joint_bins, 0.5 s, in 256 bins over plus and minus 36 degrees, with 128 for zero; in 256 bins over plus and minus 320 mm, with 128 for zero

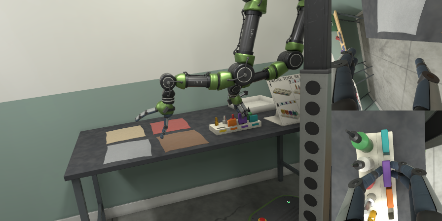R joints -66 13 70 -41 -98 -103, 298 95 885, -14 -34 -93, -94 33 2, 10, tips 0 -13 145, 12 14 145, -12 13 146. L joints 62 7 91 0 -93 0, 337 696 971, 34 62 -70, -33 -62 -71, 126, tips 0 75 145, 12 -74 147, -12 -74 147. Torso joints 793. Base. Camera -679 1208 1331, 83 -50 -25, -54 -84 -12

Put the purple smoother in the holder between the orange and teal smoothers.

122 128 127 130 125 133 0 128 128 128 128 128 128 128 128 128 128 128 128 128 128 128 255 128 128 128 128 128 128 128 128 128 128 128 128 128
